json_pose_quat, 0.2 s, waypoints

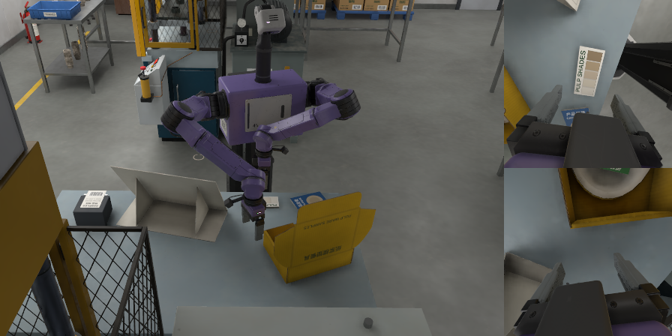R 511 -185 958, 0 0 -100, 99 14 0, 94. L 228 -48 953, -1 0 -100, -96 27 1, 94. Base. Camera 1658 -564 2047, -78 26 -56, 30 95 1
{"right": {"position": [0.511, -0.185, 0.958], "rotation": [0.002, 0.654, 0.757, -0.001], "gripper": 0.094}, "left": {"position": [0.228, -0.048, 0.953], "rotation": [0.003, 0.604, -0.797, -0.004], "gripper": 0.094}, "base": [0.000, 0.000, 0.000]}

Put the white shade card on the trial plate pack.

{"right": {"position": [0.509, -0.185, 0.959], "rotation": [0.003, 0.654, 0.757, -0.001]}, "left": {"position": [0.226, -0.048, 0.953], "rotation": [0.003, 0.604, -0.797, -0.003]}}
